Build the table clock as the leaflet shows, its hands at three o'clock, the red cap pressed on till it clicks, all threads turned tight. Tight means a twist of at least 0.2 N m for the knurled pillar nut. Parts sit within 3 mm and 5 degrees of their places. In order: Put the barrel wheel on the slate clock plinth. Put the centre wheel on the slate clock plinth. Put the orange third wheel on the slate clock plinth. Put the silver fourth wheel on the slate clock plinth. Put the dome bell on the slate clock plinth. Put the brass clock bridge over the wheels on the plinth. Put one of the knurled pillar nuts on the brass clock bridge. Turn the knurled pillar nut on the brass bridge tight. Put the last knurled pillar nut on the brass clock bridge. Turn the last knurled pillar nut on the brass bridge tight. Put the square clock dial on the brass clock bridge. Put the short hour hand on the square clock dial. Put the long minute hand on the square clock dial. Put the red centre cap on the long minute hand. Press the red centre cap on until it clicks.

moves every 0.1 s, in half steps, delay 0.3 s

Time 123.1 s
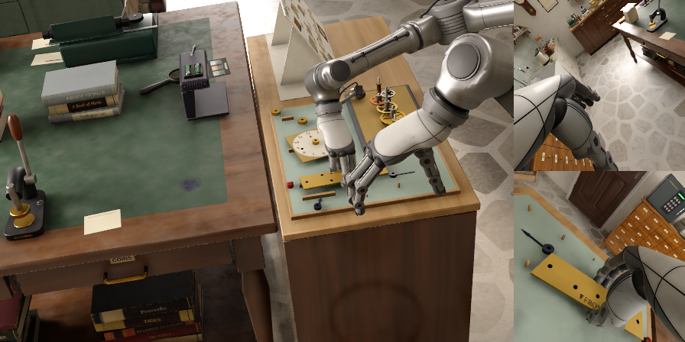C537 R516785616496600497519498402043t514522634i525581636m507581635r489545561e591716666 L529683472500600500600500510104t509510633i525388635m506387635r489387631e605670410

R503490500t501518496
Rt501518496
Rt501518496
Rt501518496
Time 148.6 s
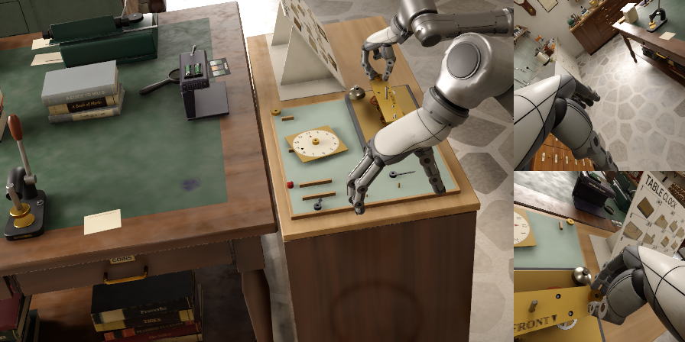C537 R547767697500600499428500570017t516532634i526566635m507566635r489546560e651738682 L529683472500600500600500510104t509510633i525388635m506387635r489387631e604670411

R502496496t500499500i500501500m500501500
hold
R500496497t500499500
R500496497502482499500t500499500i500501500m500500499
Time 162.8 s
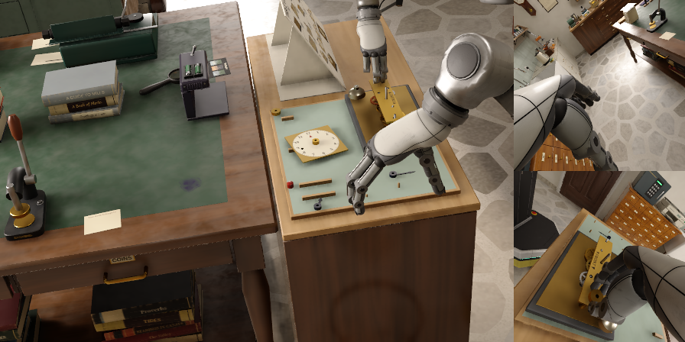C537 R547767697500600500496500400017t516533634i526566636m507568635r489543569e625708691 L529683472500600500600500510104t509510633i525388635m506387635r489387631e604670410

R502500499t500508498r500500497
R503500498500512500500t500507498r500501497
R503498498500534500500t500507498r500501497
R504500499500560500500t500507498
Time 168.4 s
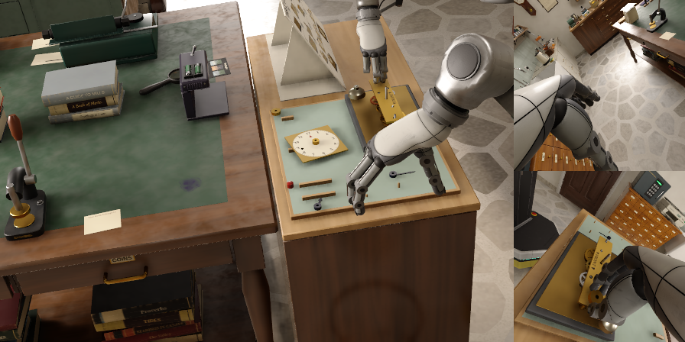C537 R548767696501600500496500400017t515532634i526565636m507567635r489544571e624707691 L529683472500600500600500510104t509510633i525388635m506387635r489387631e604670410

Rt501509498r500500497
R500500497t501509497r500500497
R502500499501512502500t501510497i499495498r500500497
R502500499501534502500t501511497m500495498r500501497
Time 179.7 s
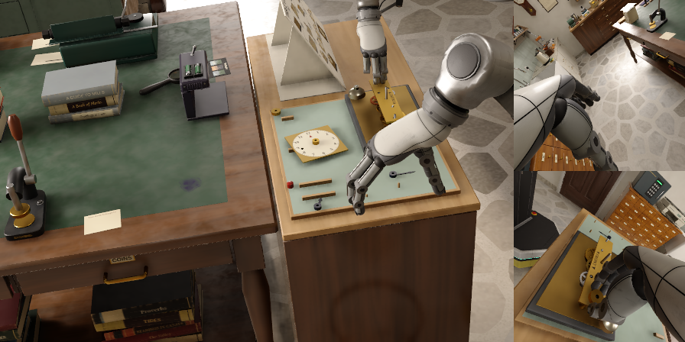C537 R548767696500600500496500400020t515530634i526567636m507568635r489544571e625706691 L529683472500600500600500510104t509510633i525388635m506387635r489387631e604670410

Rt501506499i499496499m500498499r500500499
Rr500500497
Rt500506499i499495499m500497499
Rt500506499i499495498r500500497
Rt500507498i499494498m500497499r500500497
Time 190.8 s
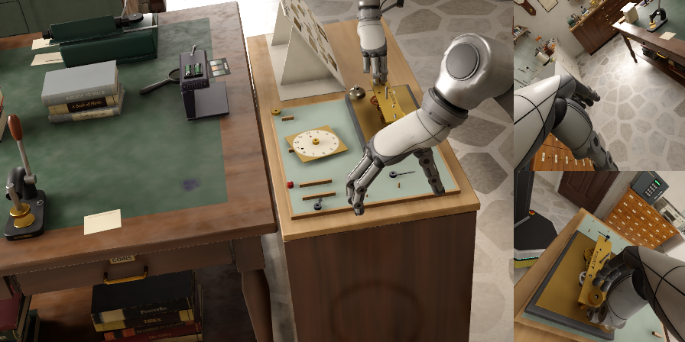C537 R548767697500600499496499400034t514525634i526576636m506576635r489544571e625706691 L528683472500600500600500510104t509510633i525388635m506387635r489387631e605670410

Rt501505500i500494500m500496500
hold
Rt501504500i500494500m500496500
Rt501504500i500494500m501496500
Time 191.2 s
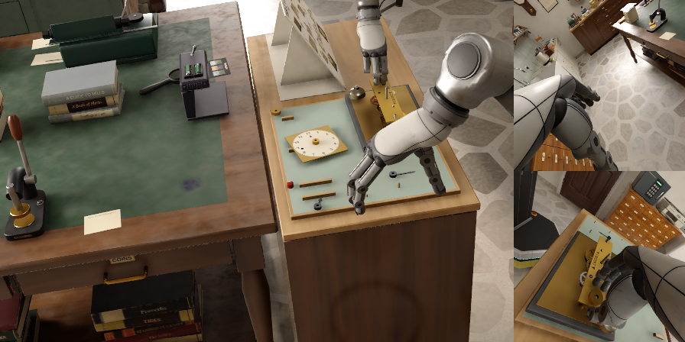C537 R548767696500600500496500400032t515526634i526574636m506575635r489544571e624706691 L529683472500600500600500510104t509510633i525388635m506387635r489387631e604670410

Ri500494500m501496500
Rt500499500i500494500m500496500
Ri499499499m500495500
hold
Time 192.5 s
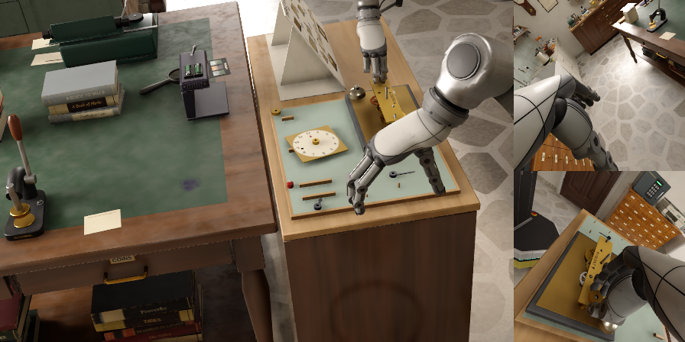C537 R548767696500600500496500400017t515532634i526565636m506566635r489544568e624706691 L529683472500600500600500510104t509510633i525388635m506387635r489387631e604670410

R504500499500550500500t500510497i498491497r500501497
R503500500500574500500t500510497r500501497
R503500500500592500500t500510498e592472527
R506500501501600502500t500510498r500501498
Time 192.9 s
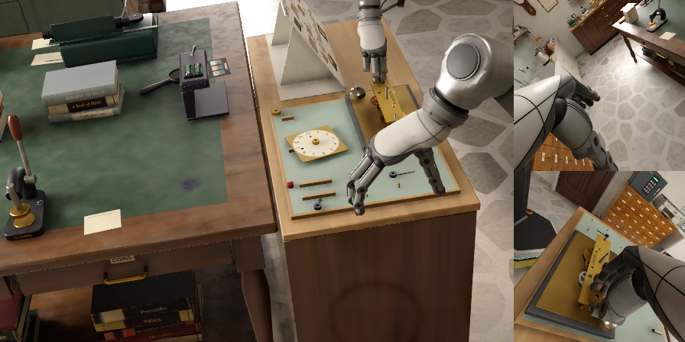C537 R548767696500600500482500402017t516532634i526565636m506565635r489544564e631705693 L528683472500600500600500510104t509510633i525388635m506387635r489387631e604670410

R504500502501600502500t500509498m500496499
R504500502500590503500t500509498r500502499
R504500499500578503500t500508498e540454507
R505502496500576503500t500508498e546524498
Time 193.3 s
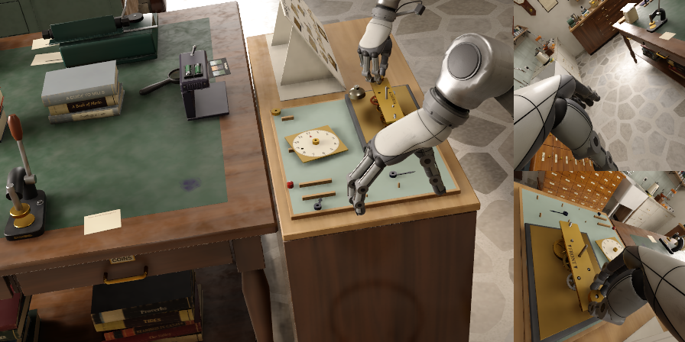C537 R548767697502600501424502435016t516533634i526566636m507566635r489545561e649695699 L529683472500600500600500510104t509510633i525388635m506387635r489387631e604670410

R505502496500580503500t500508498i498490497e548590487
R506500498501584502500t500509498
R503500498501592502500t500509498e506610471
R503500498503598500500t499508498
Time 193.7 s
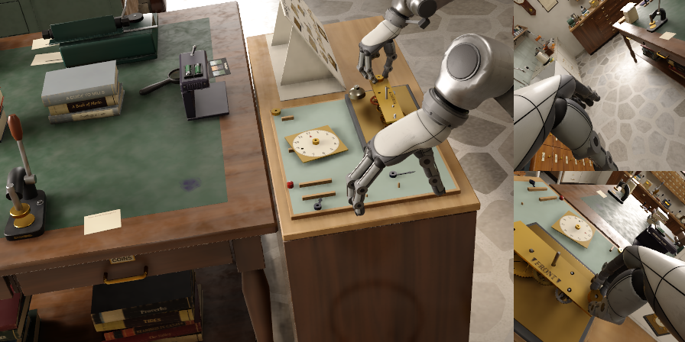C537 R547767697501600499400501491016t516533634i526566636m507566635r489547560e659698699 L528684472501600500600499510104t509510633i525388635m506387635r489387631e604670410

R503500498503602500500t499509497
R503500498503598500500t499509497i498489496
R503500498503582500500t499509498m500497499e435550473
R503500498502562499500t500507498i498492497m500498499e444522484
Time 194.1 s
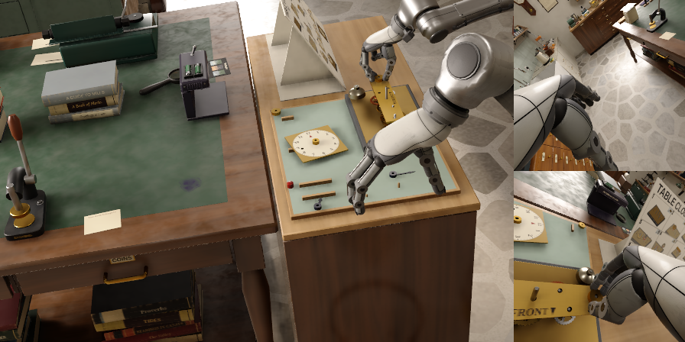C537 R548767697500600499419501558016t516533634i526566636m507566635r489547560e656719692 L529683472500600500600500510104t509510633i525388635m506387635r489387631e604670410

R505498496500534497500t500503500i499498500m500499500
R505496496t500501500i500501500m500501500
R503496498t500499500i500501500m500501500
R503496498500496500500i500501500m500501500
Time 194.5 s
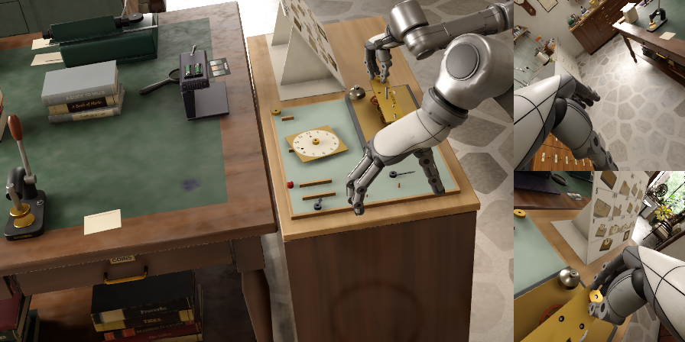C537 R548767697499600500461500592017t515532634i526565636m507565635r489547560e646726688 L528683472500600500600500510104t509510633i525388635m506387635r489387631e604670410

R502496499500478500500t500499500m500501500
R502496499500456500500t500497500i500502500m500503500
R503496498501434502500t499494500i499508499m500508500r500498503e551456525
R503496498501418502500t499493500i499511499m500508500r500497507
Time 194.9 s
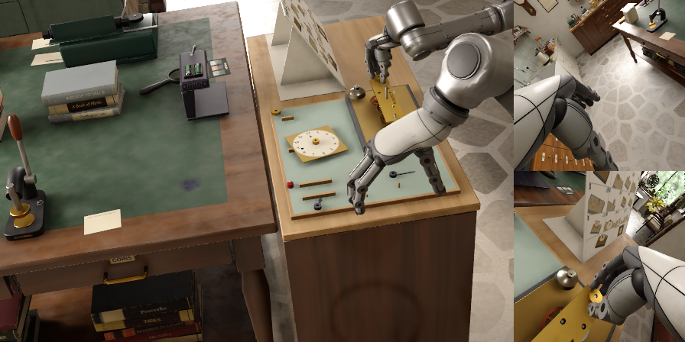C537 R548767697500600500460500591020t515531634i527568636m507567635r489547560e647725689 L529683472500600500600500510104t509510633i525388635m506387635r489387631e604670410

R502496499498410501500t499496500i499507499r500497507
R502496499498410501500t500499500i500502500r500499506
R502494499498426504500t500501500i500499500r500500504
R500494500498446504500i500499500r500500503
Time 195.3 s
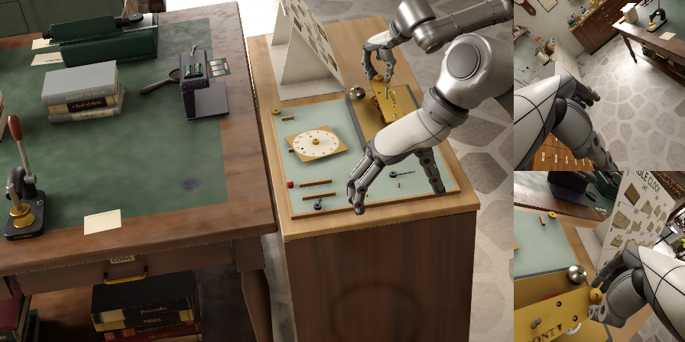C537 R548767696501600501419501558035t514525634i526577635m507575635r489544565e658713695 L529683472500600500600500510104t509510633i525388635m506387635r489387631e604670410

R500494500500470503500i500499500
hold
hold
hold
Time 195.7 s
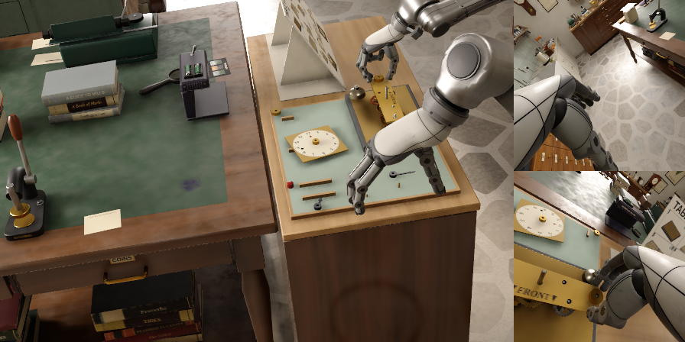C537 R548767697500600501401500513035t514525634i526577635m507576635r489544571e660701698 L529683472500600500600500510104t509510633i525388635m506387635r489387631e604670410

R503500498
Rt500502500i500498500m500498500
R503500498t501505500i500495500m500495500
R503498498500498500500i500495500m500495500
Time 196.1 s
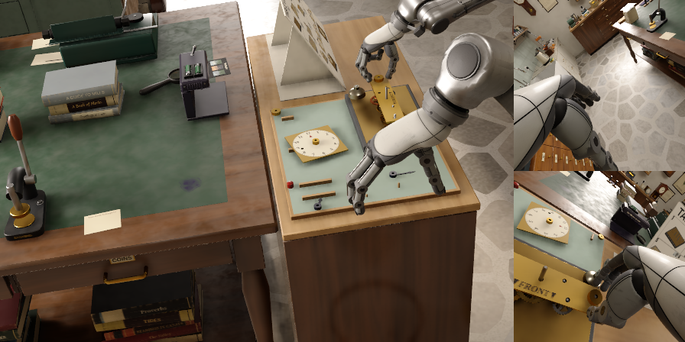C537 R548767697500600500401500511034t514525634i526576635m507576635r489544571e660701698 L529683472500600500600500510104t509510633i525388635m506387635r489387631e604670410

Rt501504500i500495500m500495500
R502496499500500500500t501504500i500495500m500495500
Ri500495500m500495500
Rt501504500i500495500m500494500
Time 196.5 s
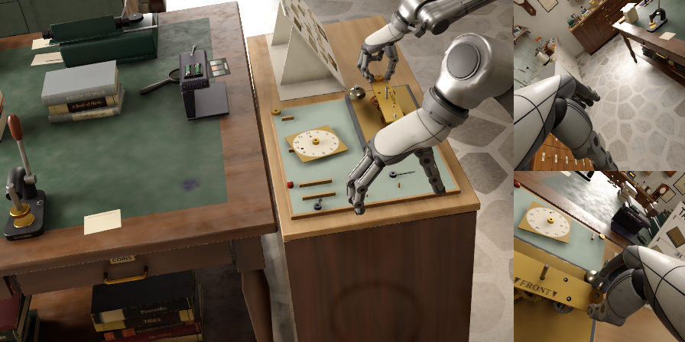C537 R548768696500600500401500510024t515530634i526571635m507570635r489544571e660701698 L529683472500600500600500510104t509510633i525388635m506387635r489387631e604670410

R503498498t500501500i500499500m500500499
Rt501512497i499494498m500494497r500500499
Rt502525491i498488495m499488494r500500497
Rt504533485i497483493m499482492
Rt503529488i497485494m499485493r500500497
Rt502522492i498488496m500488495r500500497
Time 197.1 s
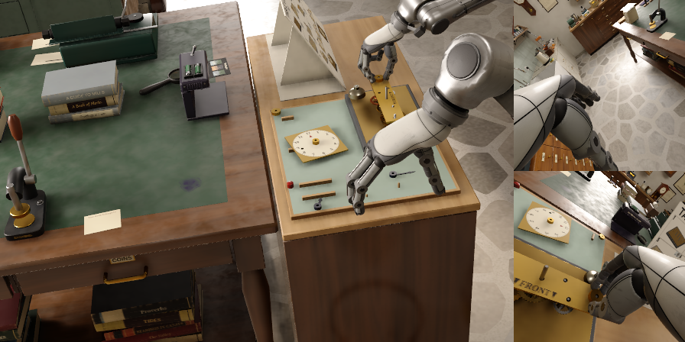C537 R548768696500600500401500511016t516534634i526567635m507567635r489544570e660701698 L529683472500600500600500510104t509510633i525388635m506387635r489387631e604670410

Rt502522492r500500497
Rt502522492r500500497
R503496498500504500500t502522492r500501497
R503496498500520500500t502522492r500501497
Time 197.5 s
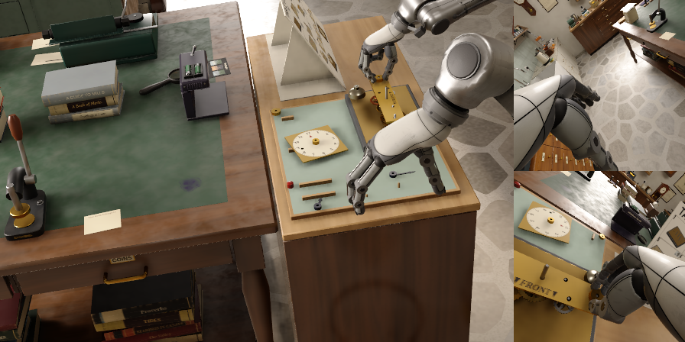C537 R548768696500600500401500511014t516535634i526566635m507566635r489544566e660701698 L529683472500600500600500510104t509510633i525388635m506387635r489387631e604670410

R502496496500538500500t502522492r500501497
R502496496500558500500t502525490i497486495m499486494r500501498
R502496499500574500500t503529488i496485495m499484493
R502496499500580500500t503532486i496483494m499482492r500502499
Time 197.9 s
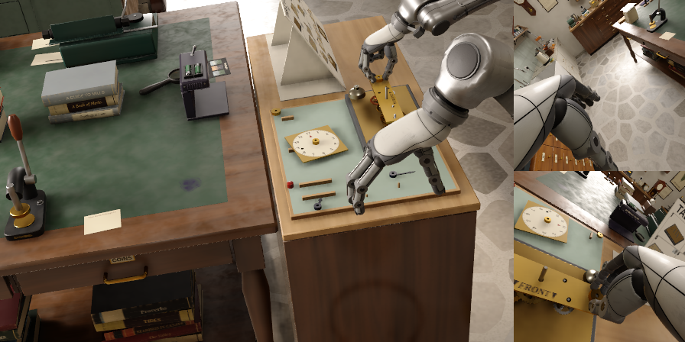C537 R548768696500600500402500521014t516535634i527566635m507567635r489545562e661706697 L528683472500600500600500510104t509510633i525388635m506387635r489387631e604670410

R500496497502578499500t503532486m499483492e448554476
R500496497502566499500t503532486i497482493
R503496498502550499500t503532486
R503496498502528499500t503532486
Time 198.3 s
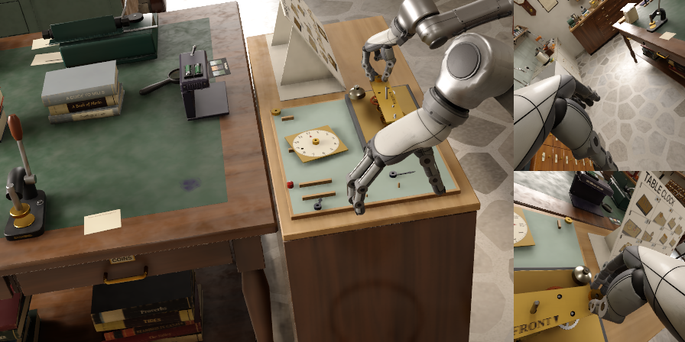C537 R548768696500600499427500569014t516536634i526566635m507566635r489547560e654720692 L529683472500600500600500510104t509510633i525388635m506387635r489387631e604670410

Rt503532486
Rt503532486
Rt503532486
Rt502524490i496487495m499487494
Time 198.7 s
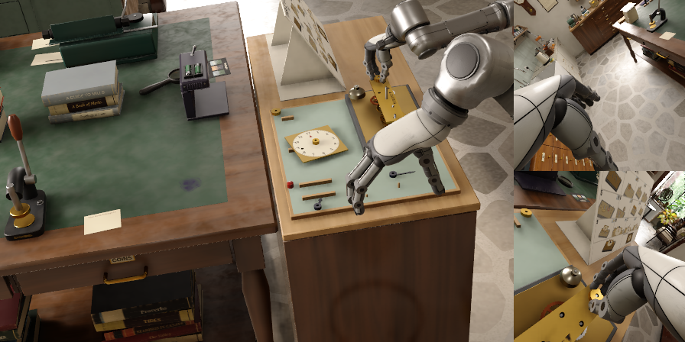C537 R548768696500600500451500587013t516536634i527565635m507566635r489547560e649724690 L528683472500600500600500510104t509510633i525388635m506387635r489387631e604670410

Rt501509498i499496499m500496499
Rt500499500i500501500m501500500
Rm500501500
hold
Rt500500499i500501500m500500499
Rt500498500i500502500m500502500
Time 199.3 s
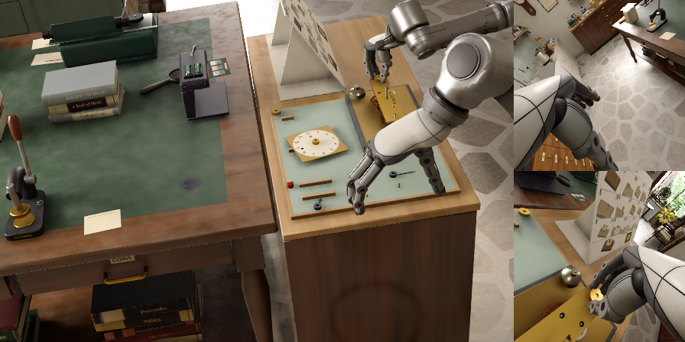C537 R548767696500600500451500587018t516534634i528567636m507568636r489547560e649724690 L529683472500600500600500510104t509510633i525388635m506387635r489387631e604670410

Rt499493500i499507499m500506499r500498503
Rt499492500i499509499m500509499r500497507
Rt499495501i499506500m500505500r500497507
Rt500498500i499502500r500499506
Rr500500504
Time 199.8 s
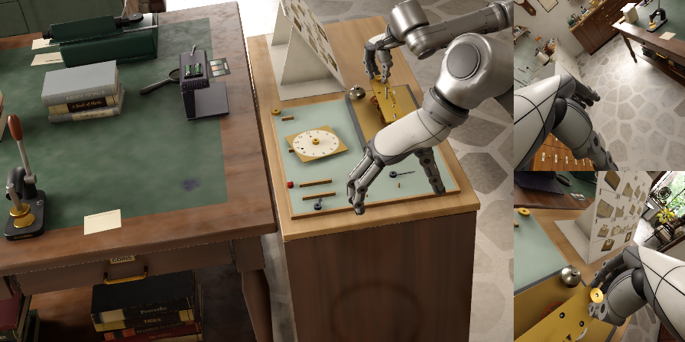C537 R548767696500600500451500587030t515528634i527574635m507574635r489545563e649724690 L529683472500600500600500510104t509510633i525388635m506387635r489387631e604670410

R502498499500498500500i499499500r500500503
R502496499500482500500
R503494500500462500500r500500501
R504496499498440501500e542456523
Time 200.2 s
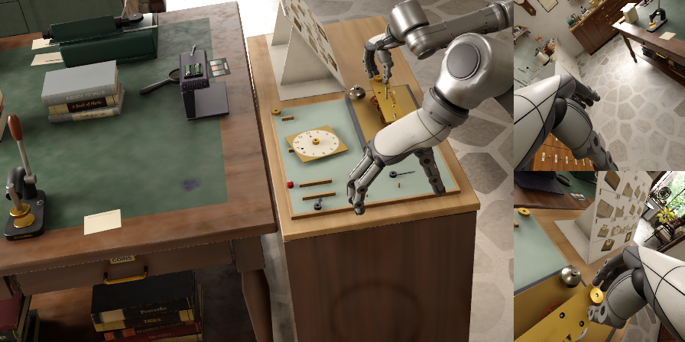C537 R548768696500600500451500587033t515526634i526576635m507576635r489544570e649724690 L529683472500600500600500510104t509510633i525388635m506387635r489387631e604670410

R503496498500426503500
R503496498500420503500
R502496499498422501500
R502496499498436501500
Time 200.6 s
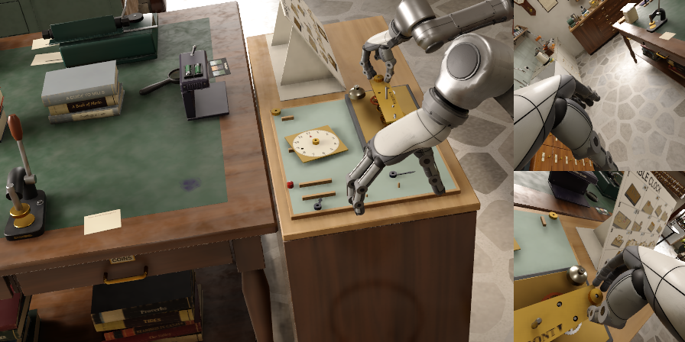C537 R548767696501600500420500560033t515526634i525575635m507576635r489544571e657715694 L529683472500600500600500510104t509510633i525388635m506387635r489387631e604670410

R503496500500452503500
R503498500500472503500
R503500500
R503500498
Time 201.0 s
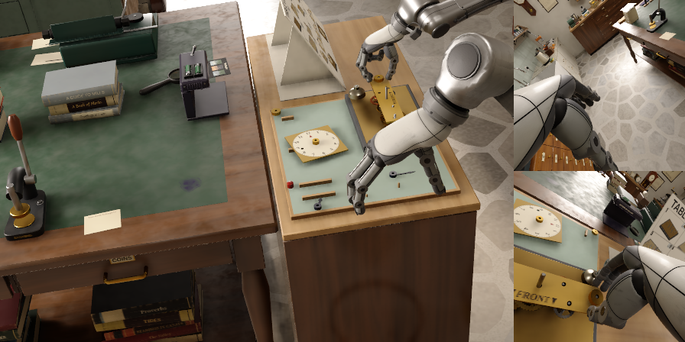C537 R548767696500600501401500515033t515526634i525575635m507576635r489544571e660702698 L528683472500600500600500510104t509510633i525388635m506387635r489387631e604670410

hold
hold
Ri500499500m500498500
Rt501504500i500496500m500495500
Rm500495500
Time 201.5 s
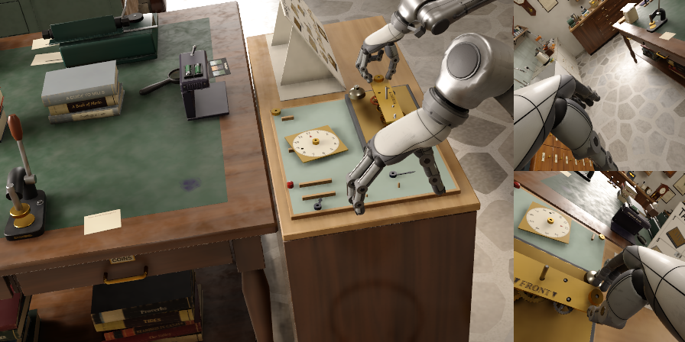C537 R548767696500600500401500511033t515526634i525575635m507576635r489544571e660701698 L529683472500600500600500510104t509510633i525388635m506387635r489387631e604670410

Ri500496500m500495500
Rt500503501i500496500m500495500
Ri500496500m500495500
Rt501503500i500496500m500499499
Rt501505500i500496500m500500499
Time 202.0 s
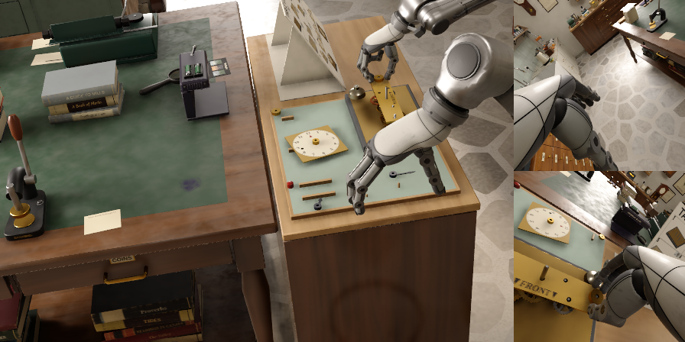C537 R548768696500600500401500511024t515530634i525571635m507570635r489544571e660701698 L529683472500600500600500510104t509510633i525388635m506387635r489387631e604670410

Rt501505500i500496500
Rt500506498i500497499m500496499
Rt502521492i498490496m499488495r500500498
Rt504535484i497483493m499482492r500500497
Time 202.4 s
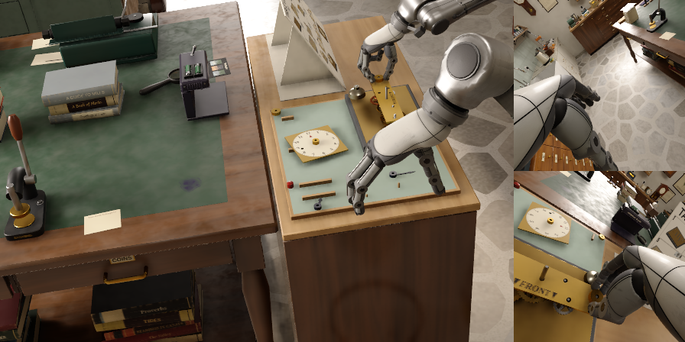C537 R548768696500600500401500511019t516533635i526567636m507569635r489544571e660701698 L529683472500600500600500510104t509510633i525388635m506387635r489387631e604670410

Rt505539481i497481492m499480490r500500497
R502496499500500500500t504538481i497481492r500500497
Rt503531486i497484494m500485493r500500497
Rt503530487i496485494r500500497
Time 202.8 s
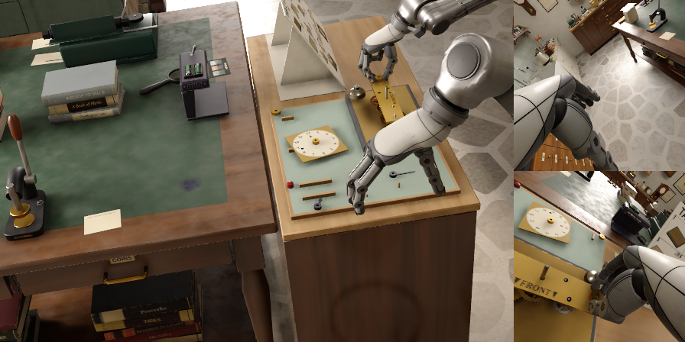C537 R548768696500600500401500511014t516536634i526565635m506566634r489544568e660701698 L529683472500600500600500510104t509510633i525388635m506387635r489387631e604670410

Rt503534484i496483493m499483492r500501497
R502496496500502500500t504538481i496481492m499482491r500501497
R503496498500514500500t504538481r500501497
R502496499500530500500t504537482r500501497
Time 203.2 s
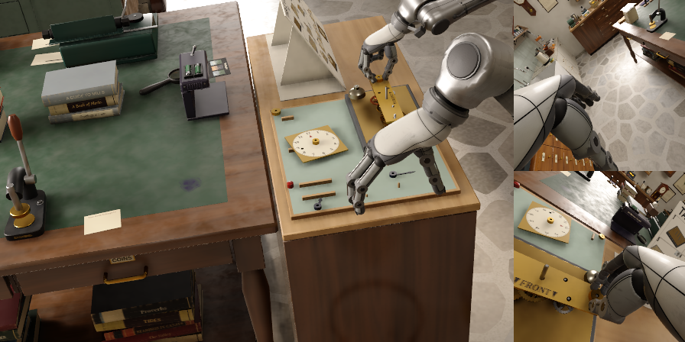C537 R548768696500600500401500511013t516536634i526565635m506566634r489544564e660701698 L529683472500600500600500510104t509510633i525388635m506387635r489387631e604670410

R500496497500548500500t504537482
R500496497500560500500t504537482r500501499
R500496497500564500500t504537482i495481492e474554482
R500496497500564500500t504537482
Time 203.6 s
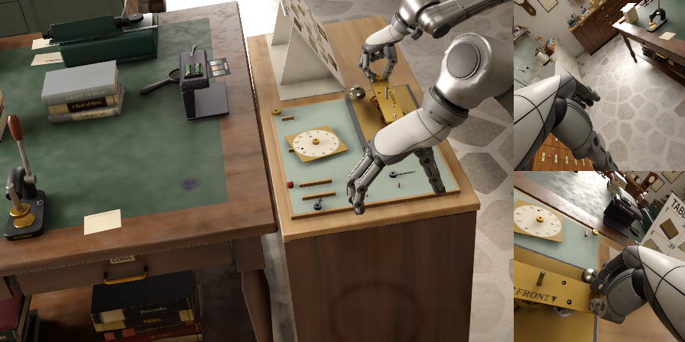C537 R548768696500600500405500532013t516536633i527565635m507566634r489546561e660708696 L529683472500600500600500510104t509510633i525388635m506387635r489387631e604670410

R502496499502554499500t504537482
R502496499502542499500t504538482
R502496499502524499500t504538482
Rt504538481
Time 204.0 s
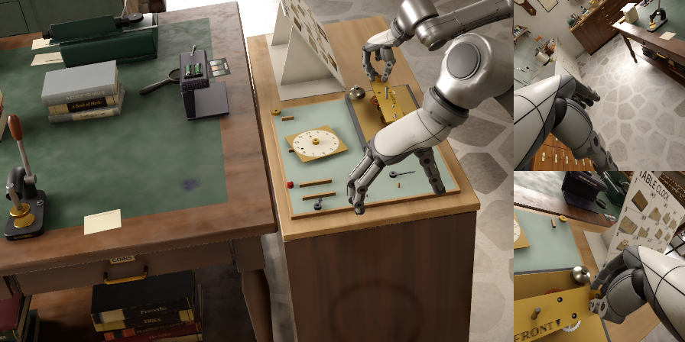C537 R548768696500600499428500569013t516536634i526565635m507566634r489546560e655718693 L528683472500600500600500510104t509510633i525388635m506387635r489387631e604670410

Rt504538481
Rt504538481
Rt503529488i497485495m499486494
Rt501510497i499495498m500495498
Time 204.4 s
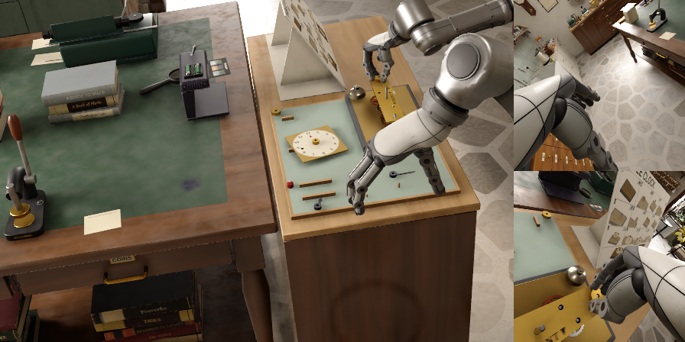C537 R548768696500600500435500576014t516535634i526565635m507567635r489546560e653720692 L529683472500600500600500510104t509510633i525388635m506387635r489387631e604670410

Rt500499500i500501500m501500500
Rm500501500
Ri499501500
Rt500500499i499501500m500501500
Rt500498499i499502499m500503499
Rt499493500i499506500m500507500r500499503
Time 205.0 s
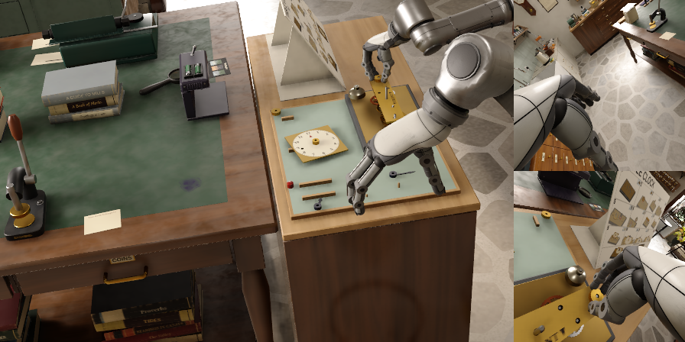C537 R548767696500600500435500576018t516533634i527567635m507568635r489546560e653720692 L529683472500600500600500510104t509510633i525388635m506387635r489387631e604670410

Rt499493500i499509500m500507500r500498506
Rt499495501i500507501m500504501r500497507
R503496498501498502500t500499500i500502500r500499506
R503496498501478502500r500500505
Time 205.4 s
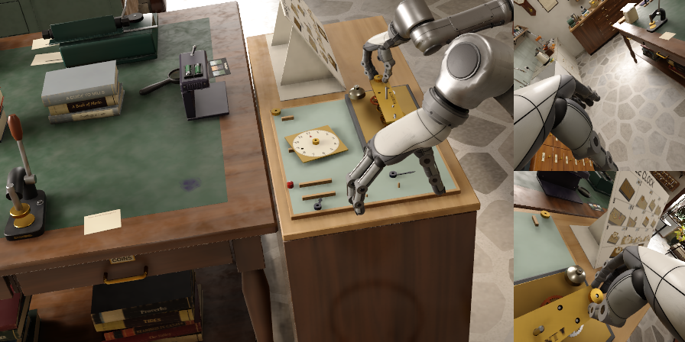C537 R548768696501600500436500577030t515527634i526573635m507575635r489545563e653720692 L529683472500600500600500510104t509510633i525388635m506387635r489387631e604670410

R502496499500454500500t500501500m500499500r500500503
R503496500499430498500e532440523
R503496500498416501500r500500501
R503496498500424503500
